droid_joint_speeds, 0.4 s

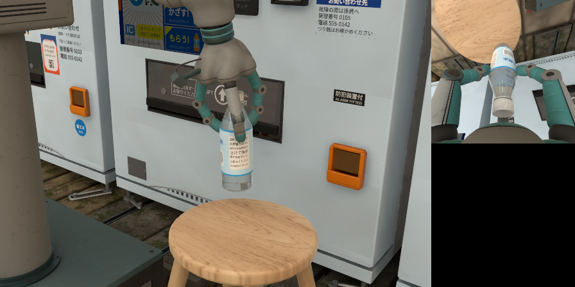R joints 60 37 14 121 -77 -10 -26, 294 -405 235, 24 -7 -97, 71 70 12, 58, tips 0 -40 178, 34 21 178, -32 18 178. Camera -498 -971 553, 74 58 -35, 62 -79 0

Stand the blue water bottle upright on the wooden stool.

[0.37, 0.52, -0.71, 0.04, -1.29, 0.00, 1.05, 0.77, 0.000, 0.000, 0.000, 0.000, 0.000, 0.000, 0.000, 0.000, 0.000]
